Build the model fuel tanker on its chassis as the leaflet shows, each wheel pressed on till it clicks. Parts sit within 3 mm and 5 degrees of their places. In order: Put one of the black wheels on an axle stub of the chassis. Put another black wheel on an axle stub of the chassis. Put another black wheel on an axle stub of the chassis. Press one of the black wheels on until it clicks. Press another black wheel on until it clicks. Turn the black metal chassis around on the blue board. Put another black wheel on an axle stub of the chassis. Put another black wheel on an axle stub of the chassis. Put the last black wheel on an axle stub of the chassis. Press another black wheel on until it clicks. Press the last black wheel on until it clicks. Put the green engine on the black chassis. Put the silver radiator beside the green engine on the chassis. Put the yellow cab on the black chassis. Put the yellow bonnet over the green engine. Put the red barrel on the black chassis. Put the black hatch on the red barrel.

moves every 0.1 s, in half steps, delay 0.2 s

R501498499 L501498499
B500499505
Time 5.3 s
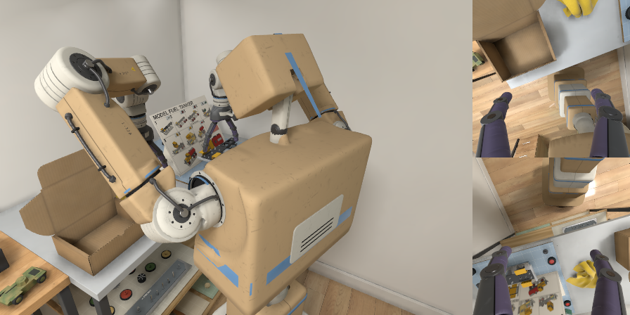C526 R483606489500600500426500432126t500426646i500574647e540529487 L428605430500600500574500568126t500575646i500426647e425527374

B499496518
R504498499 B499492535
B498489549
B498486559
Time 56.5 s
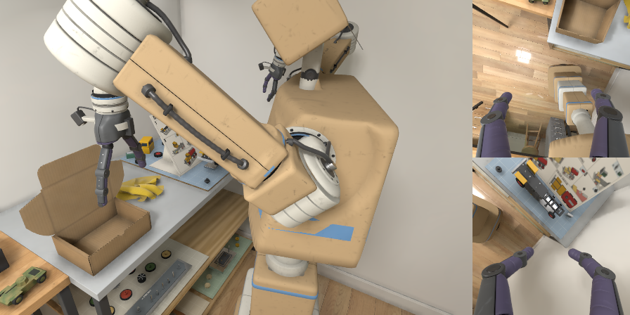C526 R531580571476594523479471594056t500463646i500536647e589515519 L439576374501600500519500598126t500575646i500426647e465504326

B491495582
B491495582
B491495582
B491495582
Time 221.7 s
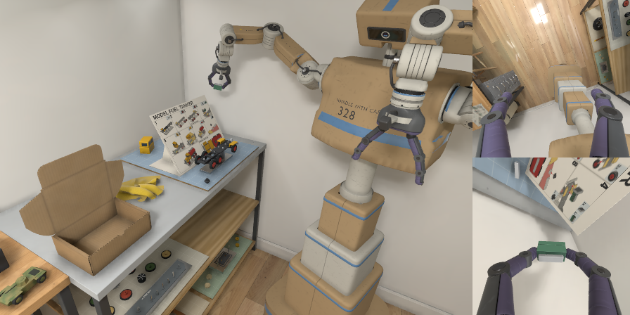C526 R471587630482585549402483494039t500472646i500528646e536520596 L586576397501600500433500574126t500575646i500426647e640504388

hold
hold
R508510486500492497500e504496501
R514526467497482494500e511490502
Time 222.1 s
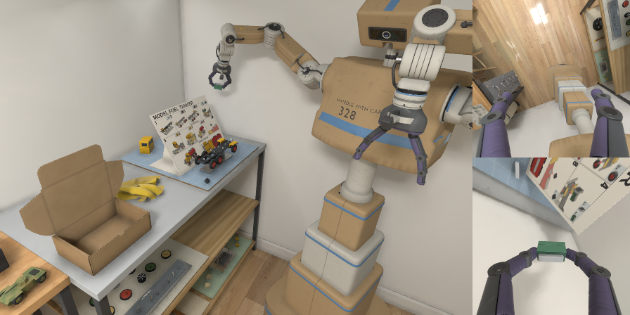C526 R472586630482585549402483494039t500472646i500528646e536520596 L586576397500600500433500574126t500575646i500426647e640504388

R518542451495472490500e514484500
R522556438495464487500e513480495
R527568427494456486500e510492501
R528574420494452486500
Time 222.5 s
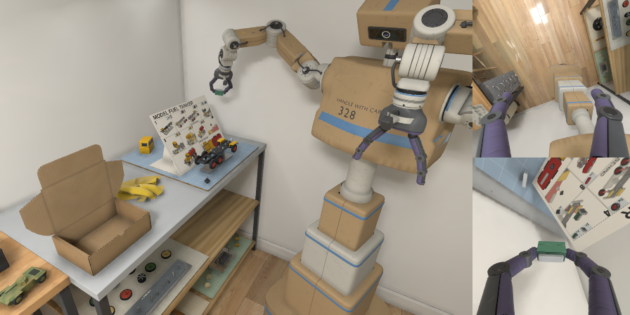C526 R474594622479587545403488478039t500472646i500528646e539518597 L586576397501600500433500574126t500575646i500426647e640503388

R527576418494450486500
R527574421495452487500
R527576418494450489500
R524574421495450490500
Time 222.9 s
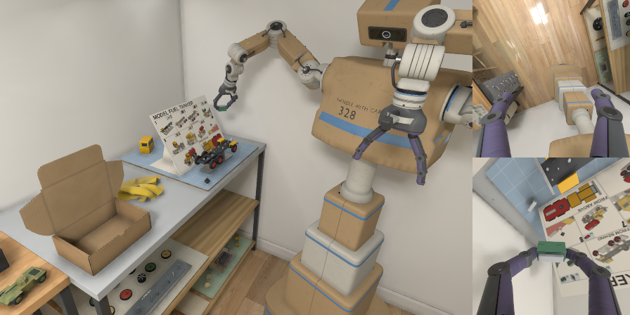C526 R479611605475591533416497445039t500472646i500528646e540519598 L586576397501600500433500574126t500575646i500426647e640503388

R521568427497454492500
R522562433497458494500
R519546447497468497500
R517532461499476499500
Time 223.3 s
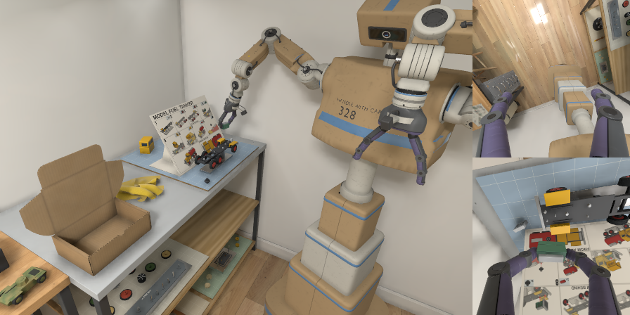C526 R483628587471593521441500419039t500472646i500528646e536525599 L586576397501600500433500574126t500575646i500426647e640503388

R512516478
hold
hold
hold
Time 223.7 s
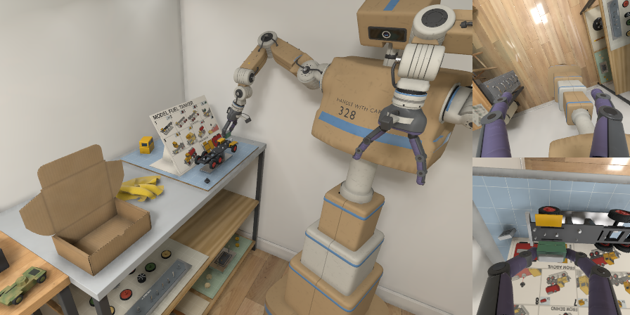C526 R486634580470594517453501412039t500472646i500528646e533530599 L586576397501600500433500574126t500575646i500426647e640503388

R503496500
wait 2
R503504500
R501510501499498499500
R503518503
R503522503
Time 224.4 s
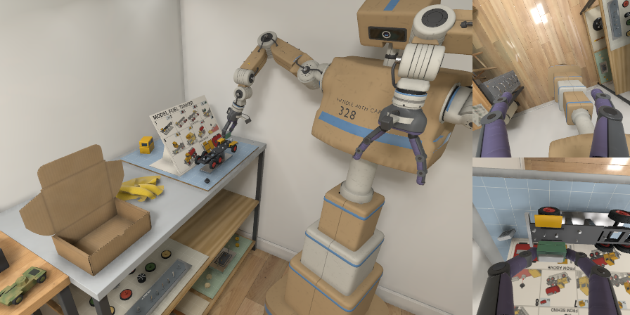C526 R486635580470594516453500412039t500472646i500528646e533530599 L586576397501600500433500574126t500575646i500426647e640503388

R501518501
R504514501
R504506501
hold
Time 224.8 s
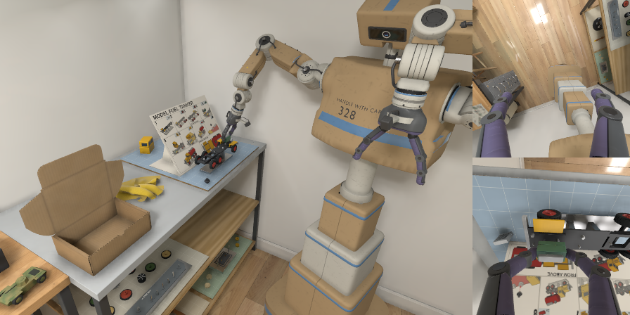C526 R486640581470594516454500411039t500472646i500528646e531533598 L586576397501600500433500574126t500575646i500426647e640503388

hold
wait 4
R503498500501502501500
R503500500503502503500
R504504498
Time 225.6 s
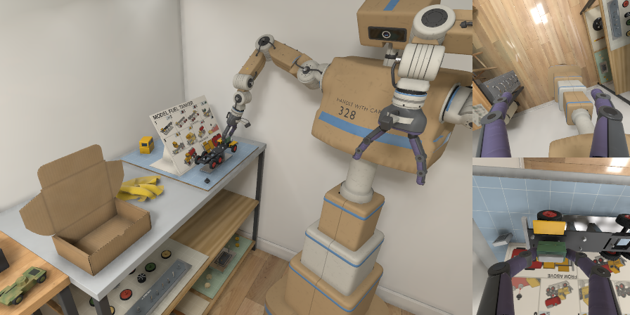C526 R486641581470594516454500411039t500472646i500528646e531533598 L586576397501600500433500574126t500575646i500426647e640503388

R504506498
R503506500
R503506500
R503506500
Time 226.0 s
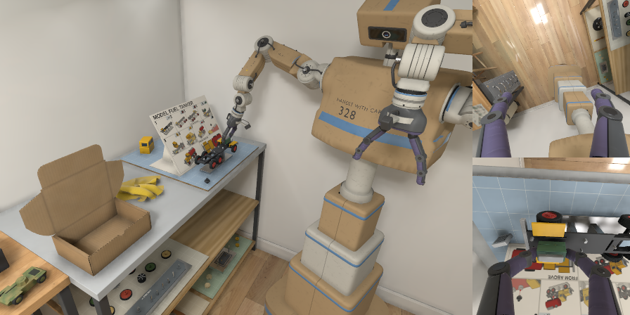C526 R486643581469594517453501412039t500472646i500528646e530535598 L586576397501600500433500574126t500575646i500426647e640503388

R503506500
hold
hold
hold
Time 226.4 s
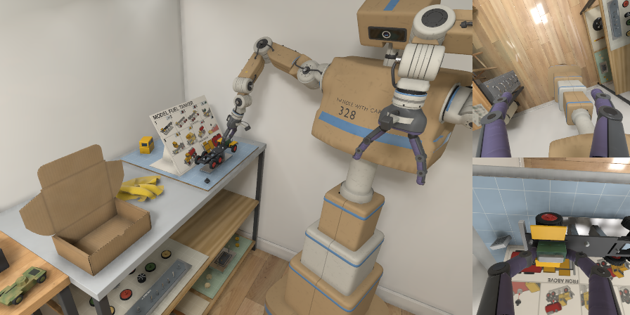C526 R486644581469594517453501412039t500472646i500528646e529536598 L586576397500600500433500574126t500575646i500426647e640503388

hold
hold
Rt500507498i500490498
Rt500499500i500499500
Rt500498500i500502500
Rt500496500i500504500
Rt500495500i500506500
Rt500495500
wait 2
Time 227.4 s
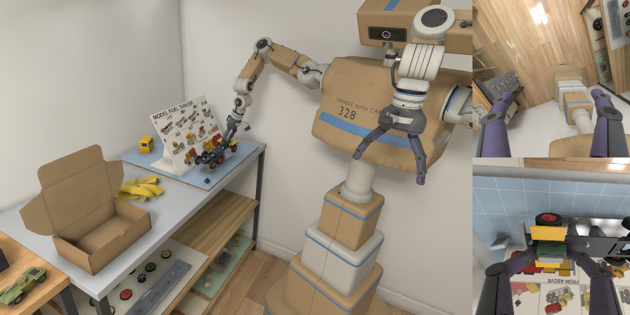C526 R486645581469594517453501412048t500467646i500532646e529536598 L586576397501600500433500574126t500575646i500426647e640503388

hold
hold
R503492500
R503486500
R503472500
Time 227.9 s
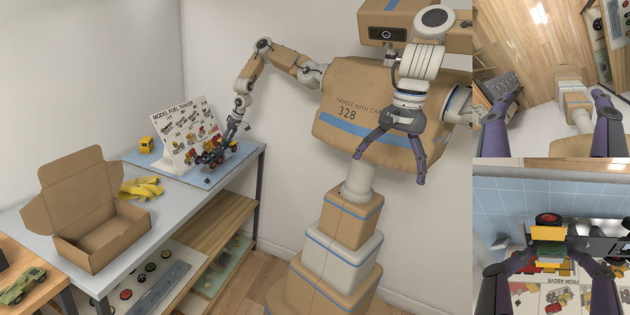C526 R486644581469594517453501412054t500464646i500535646e529536598 L586576397501600500433500574126t500575646i500426647e640503388

R503452500
R504446498
R506454500
R503466503501500501500
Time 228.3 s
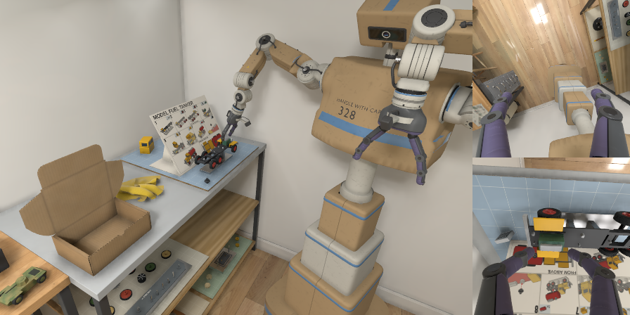C526 R486637581469594517453501412054t500464646i500535646e531532598 L586576397501600500433500574126t500575646i500426647e640503388

hold
hold
hold
hold
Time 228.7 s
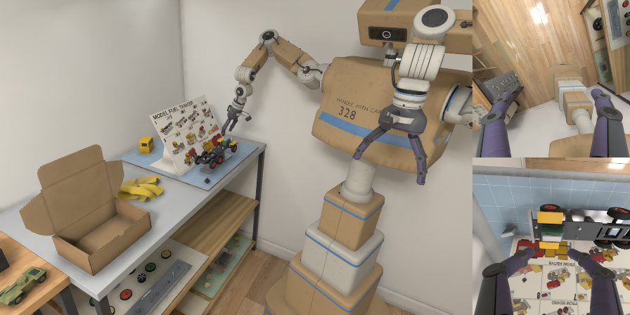C526 R486632581469593517453501412054t500464646i500535646e534528599 L586576397501600500433500574126t500575646i500426647e640503388

R503498517498496496500
R506500538497492489500
R508506559494488483500
R508514576494484480500
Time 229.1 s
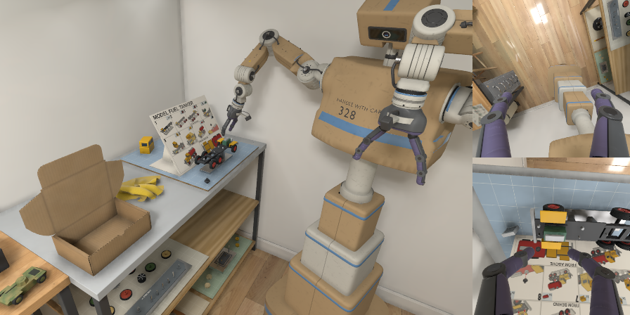C526 R486632583471594516455501411054t500464646i500535646e535528599 L586576397501600500433500574126t500575646i500426647e640503388

R509524587492482479500
R512534593489480476500
R514538584491480478500
R514536570492482479500
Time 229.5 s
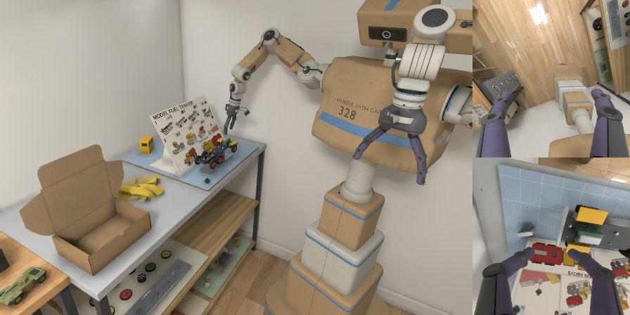C526 R488638600485599508467502406054t500464646i500535646e537526600 L586576397500600500433500574126t500575646i500426647e640503388

R512528555494486483500
R508518538495490490500
R505508521498494496500
R506500508
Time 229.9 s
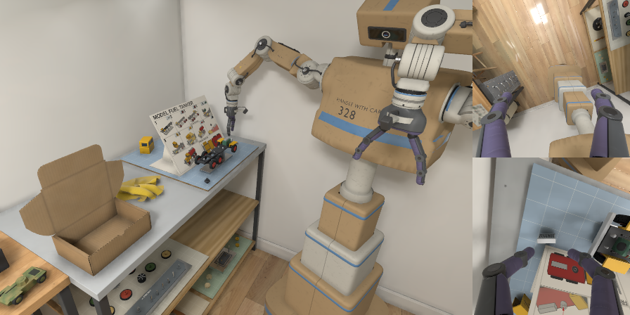C526 R490645615499600500479500402054t500464646i500535646e531534599 L586576397500600500433500574126t500575646i500426647e640503388

R504496501
hold
hold
hold
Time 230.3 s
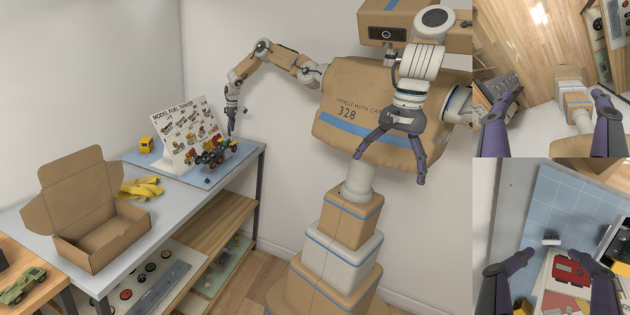C526 R490646616500600500481500402054t500464646i500535646e530536599 L586576397500600500433500574126t500575646i500426647e640503388

hold
R503508500
R503522500500498500500
R504532498500496500500
R504538498500496500500
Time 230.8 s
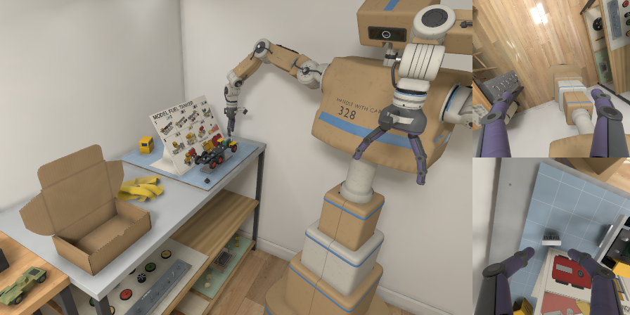C526 R490648616500600500481500402054t500464646i500535646e530537599 L586576397500600500433500574126t500575646i500426647e640503388

R503536500
R503528500
R504520498
R503512500
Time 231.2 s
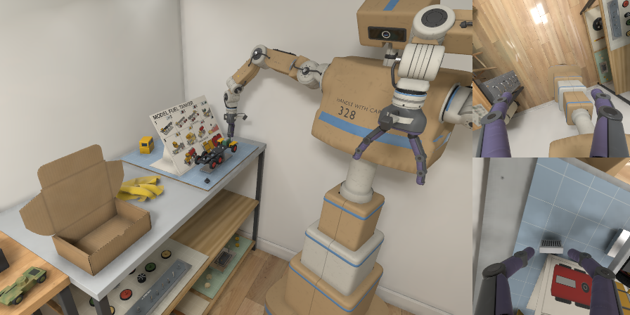C526 R490656616500600500483500401054t500464646i500535646e527543598 L586576397501600500433500574126t500575646i500426647e640503388

R503504500
hold
hold
hold
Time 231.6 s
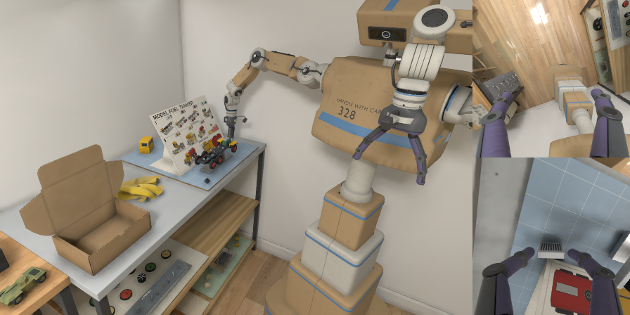C526 R491659616500600500483500401054t500464646i500535646e526546597 L586576397501600500433500574126t500575646i500426647e640503388

hold
Rt500505500i500495500
hold
Rt500505500
Rt500504500i500495500
Rt500504500i500495500
Rt500504500i500495500
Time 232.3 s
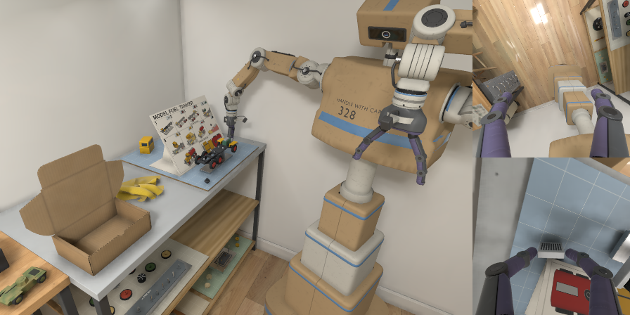C526 R490659616500600500483500401046t500468646i500531646e526546597 L586576397501600500433500574126t500575646i500426647e640503388

Rt500499500i500499500
Rt500504499i500493498
Rt500510497i500485496
Rt500514496i500481494
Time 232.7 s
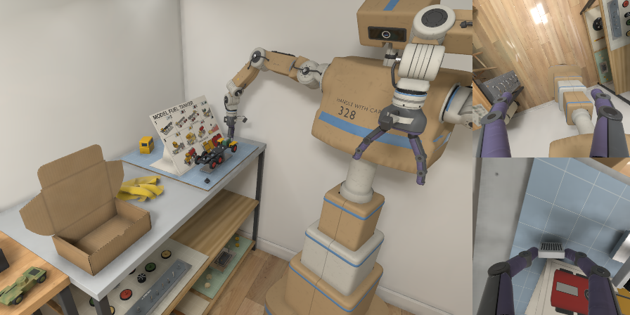C526 R490659616500600500483500401040t500471646i500528647e526546597 L586576397501600500433500574126t500575646i500426647e640503388

hold
Rt500514496i500481494
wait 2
R503484500
R503470497500496500500
R504456487500484500500
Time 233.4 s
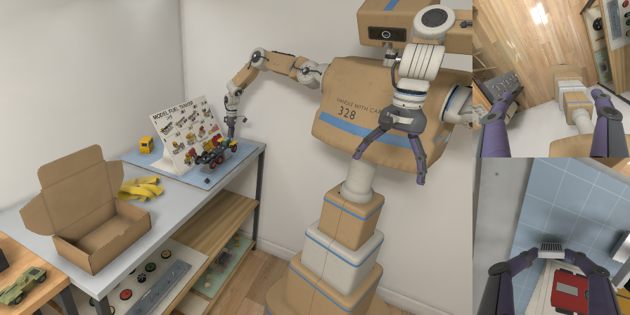C526 R491659616500600500483500401036t500473645i500526646e526546597 L586576397501600500433500574126t500575646i500426647e640503388

R502448477500470500500
R502440463500450500500
R501438449500432500500
R501438435499416499500
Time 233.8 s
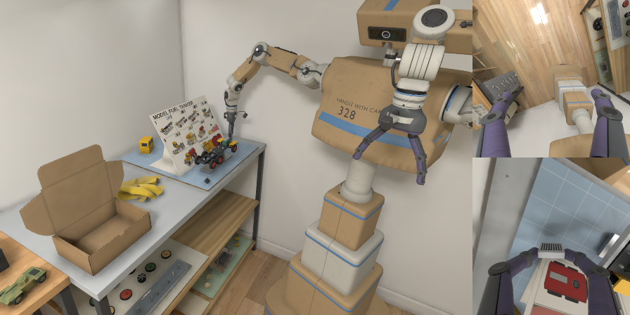C526 R490651614500600500495500400036t500473645i500526646e528539598 L586576397501600500433500574126t500575646i500426647e640503388

R499440428499408499500
R499446431499410499500
R501452438499418499500
R501462452499436499500
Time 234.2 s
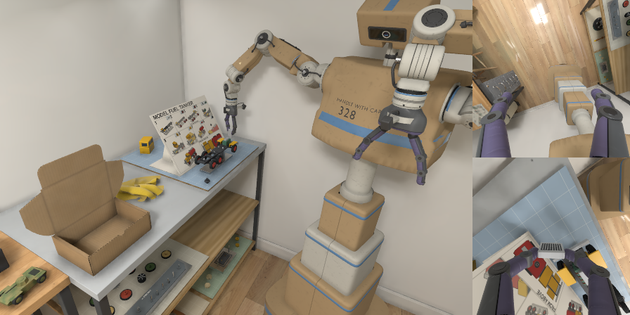C526 R490638600500600500552501415036t500473645i500526646e530527595 L586576397501600500433500574126t500575646i500426647e640503388

R502470466500454500500
R504482481499476501500
hold
hold
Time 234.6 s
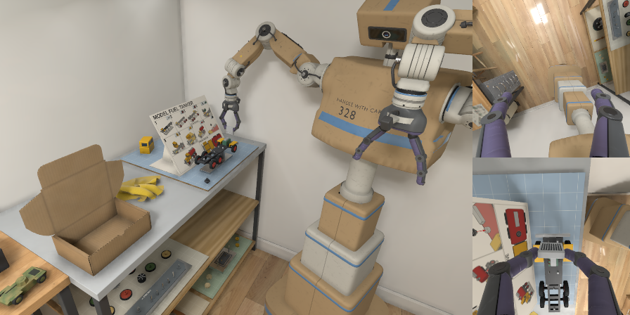C526 R489631590500600501585500448036t500473645i500526646e530519591 L586576397501600500433500574126t500575646i500426647e640503388

R501496501499500499500
hold
hold
R504498498
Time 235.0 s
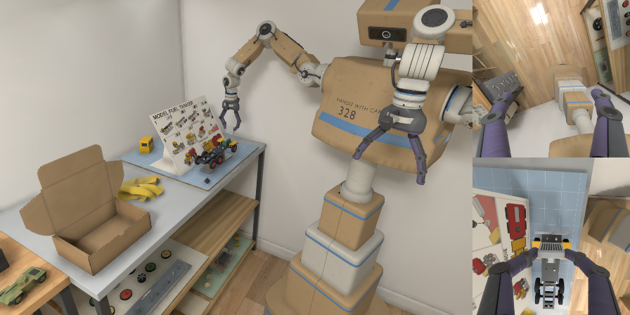C526 R489629589500600500589500454036t500473645i500526646e530519591 L586576397501600500433500574126t500575646i500426647e640503388

hold
R503496500501500501500
hold
hold
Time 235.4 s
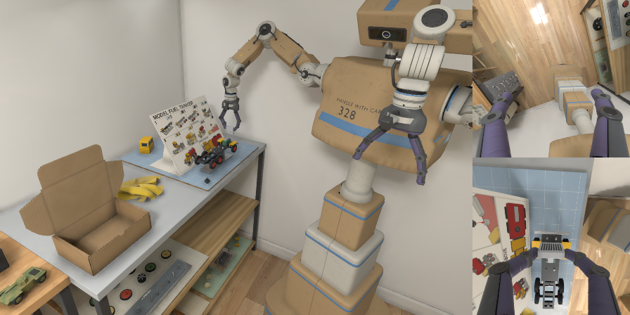C526 R489629589500600500589500454036t500473645i500526646e530519591 L586576397501600500433500574126t500575646i500426647e640503388

R504506501
R504514501
R504522498
R504528498
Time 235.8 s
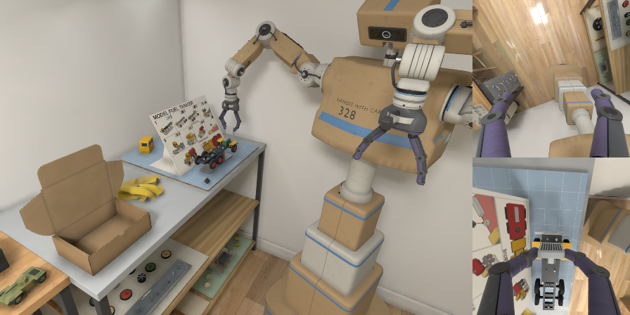C526 R489631589500600500589500454036t500473645i500526646e530519591 L586576397500600500433500574126t500575646i500426647e640503388

R503524500
R503516500500502500500
R504508498
hold
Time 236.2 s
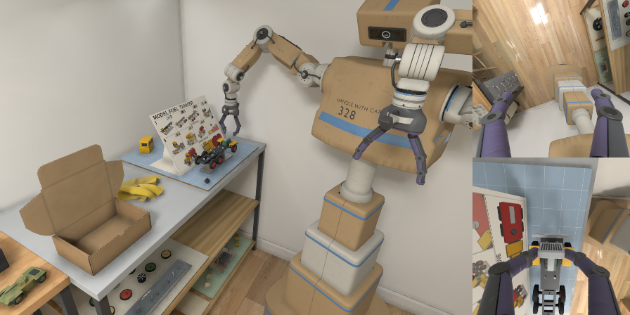C526 R489636589500600500589500454036t500473645i500526646e528524592 L586576397501600500433500574126t500575646i500426647e640503388

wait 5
R503498500
hold
R503502500
R503504500
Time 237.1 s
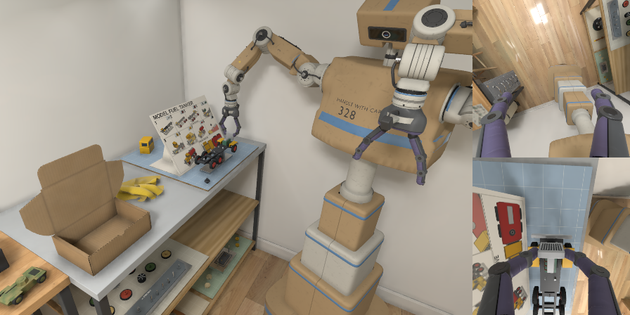C526 R489638588500600500588500453036t500473645i500526646e527525592 L586576397501600500433500574126t500575646i500426647e640503388

R503506500
R503508500
R503508500
R503504500500500503500
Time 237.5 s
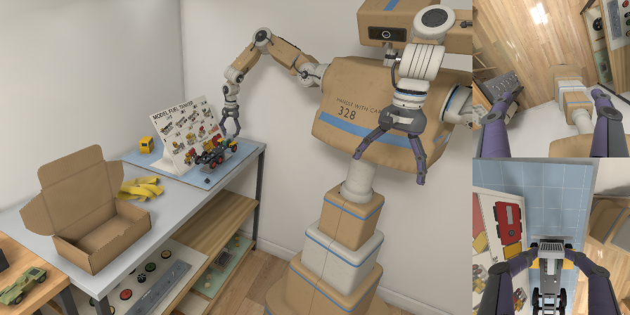C526 R489639589500600500588500453036t500473645i500526646e527526592 L586576397501600500433500574126t500575646i500426647e640503388

R503500500
hold
hold
hold
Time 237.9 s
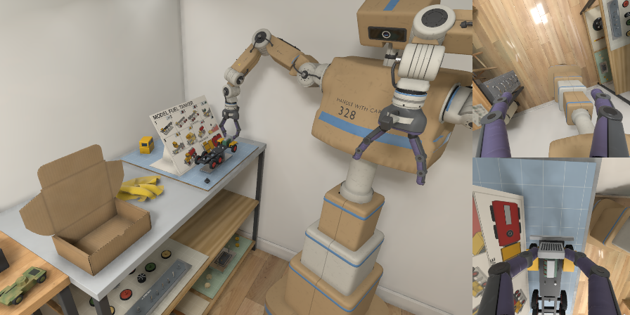C526 R489641588499600500588501453036t500473645i500526646e527527593 L586576397501600500433500574126t500575646i500426647e640503388

hold
Rt500506499i500490498
Rt500499500i500499500
Rt500498500i500502500
Rt500496500i500504500
R503498500t500496500i500504500
hold
Rt500498500i500502500
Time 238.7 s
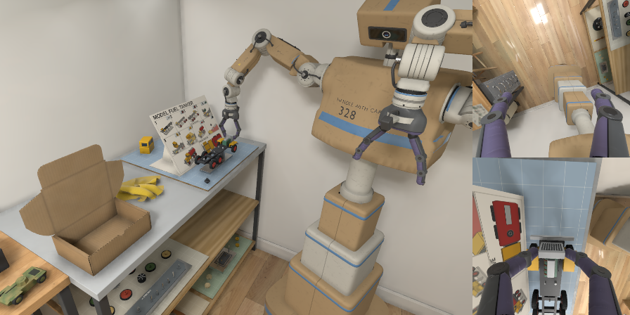C526 R489641588499600500588501453042t500471646i500529646e527527593 L586576397501600500433500574126t500575646i500426647e640503388

Rt500498500i500502500
hold
hold
R503492500
R503486500
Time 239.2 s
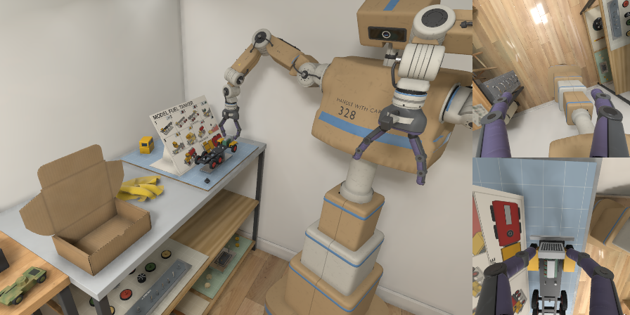C526 R489641588499600500588501453049t500467646i500533646e527527593 L586576397501600500433500574126t500575646i500426647e640503388

R503470500
R506454500
R506446500
R503452500
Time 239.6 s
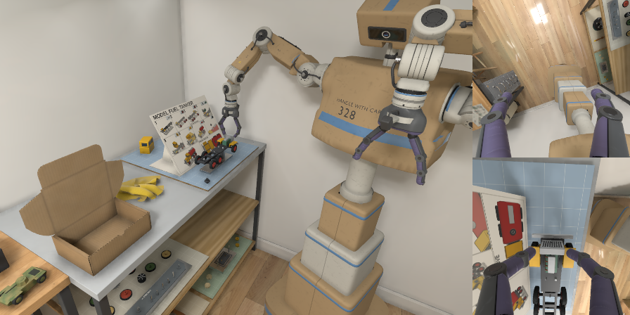C526 R489637588499600500588501453050t500466646i500533646e528525592 L586576397501600500433500574126t500575646i500426647e640503388

R503466500
hold
hold
hold
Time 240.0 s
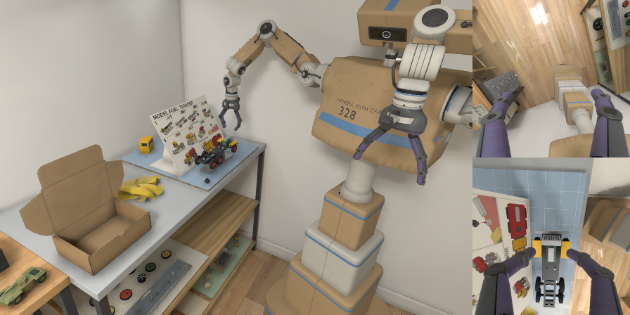C526 R489628588499600500588501453050t500466646i500533646e531518591 L586576397501600500433500574126t500575646i500426647e640503388

hold
R501476499t500493500i500507500
R497454500t500481500i500519500
R494432500
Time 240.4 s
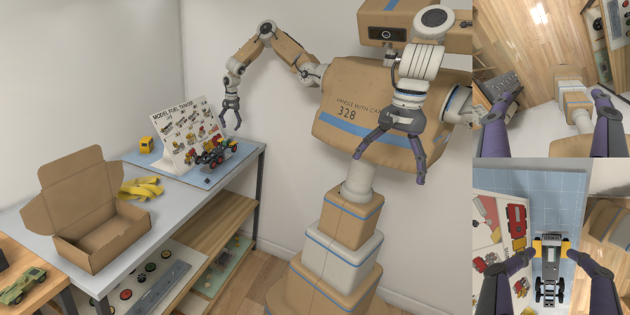C526 R489628588499600500588501453050t500466646i500533646e531518591 L586576397501600500433500574126t500575646i500426647e640503388

R493414502t500489500i500512500
R492402503
R490396502
R489398500
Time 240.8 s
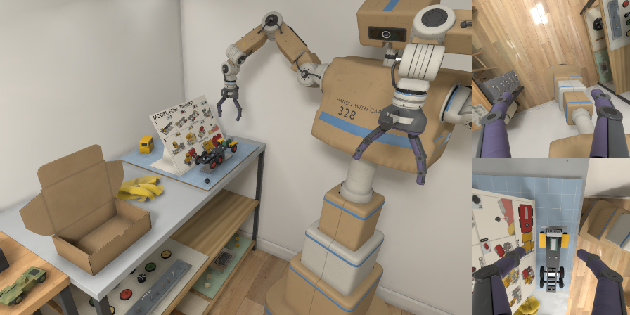C526 R487612589499600500588501453086t500448646i500551647e535510589 L586576397501600500433500574126t500575646i500426647e640503388

R492410500
R493426502e503482479
R496448502e497494489
R500472500e494500495
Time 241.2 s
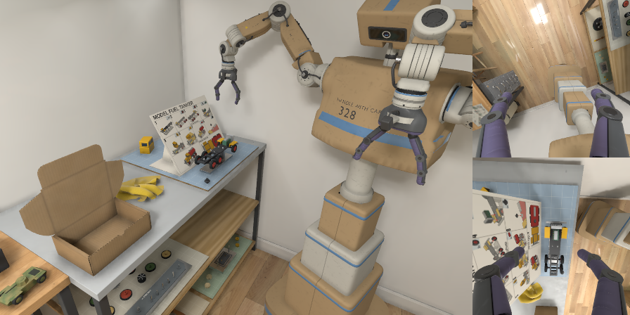C526 R485591589499600500588501453087t500448646i500552647e540500582 L586576397501600500433500574126t500575646i500426647e640503388

hold
R504496501
hold
hold
hold
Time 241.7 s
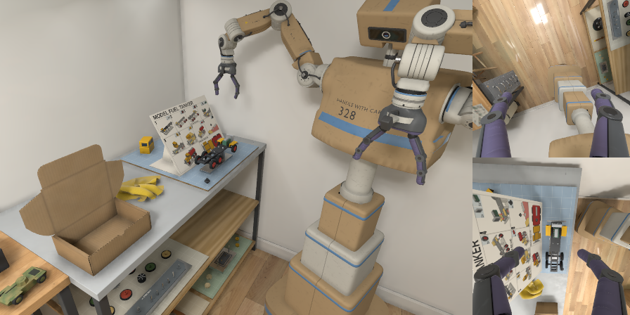C526 R484587589499600500588501453087t500448646i500552647e541500581 L586576397501600500433500574126t500575646i500426647e640504388

hold
R504498501
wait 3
B500497502
B502488509
B505476519
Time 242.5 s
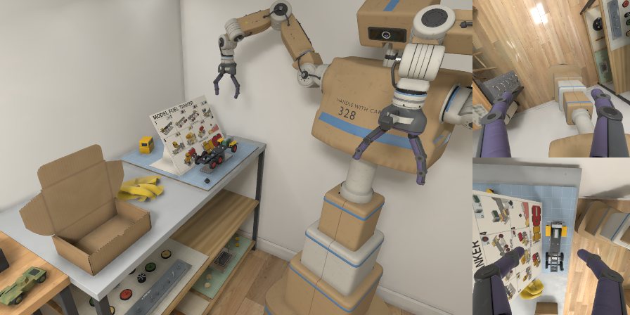C526 R484587589499600500588501453087t500448646i500552647e541500581 L586576397501600500433500574126t500575646i500426647e640504388

B507465528
B509454535
R499502504499500499500 B511446541
B513442545
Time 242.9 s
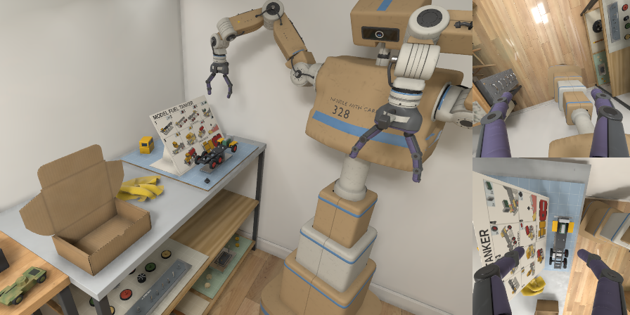C526 R472586587499600500591501458087t500448646i500552647e528500583 L584576400500600501429500571126t500575646i500426647e637504395

B514440547
B513441546
B512442544
B510450538
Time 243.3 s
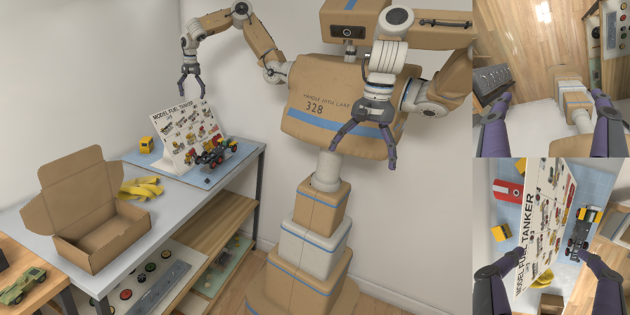C526 R439587581500600500595500470087t500448646i500552647e496500583 L575576411501600500421500561126t500575646i500426647e629504412

B509458532
R507494500 B506470523
B503483513
hold
